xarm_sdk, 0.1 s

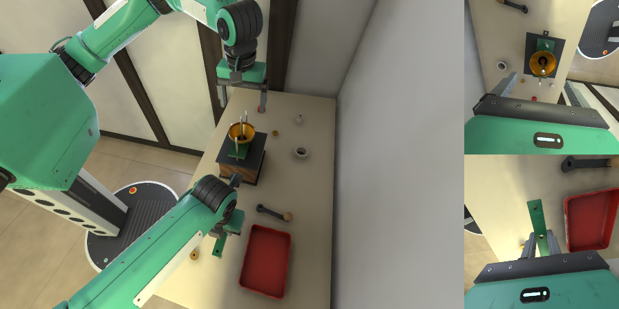R 616 -201 886, 0 0 -100, 97 -23 0, 23. L 661 82 1088, 0 1 -100, -97 24 0, 102. Base. Camera 688 -379 1474, -9 60 -80, 100 7 -6
right.set_servo_cartesian([615.8, -201.3, 886.2, -179.9, -0.1, 76.5])
right.set_gripper_position(180)
left.set_servo_cartesian([660.6, 82.4, 1087.9, 179.9, 0.3, -103.8])
left.set_gripper_position(787)
base.move(0.0, 0.0, 0.0)

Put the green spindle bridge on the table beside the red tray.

right.set_servo_cartesian([616.2, -201.1, 868.5, -180.0, 0.0, 76.5])
right.set_gripper_position(0)
left.set_servo_cartesian([656.8, 78.0, 1055.7, 179.7, 0.1, -103.7])
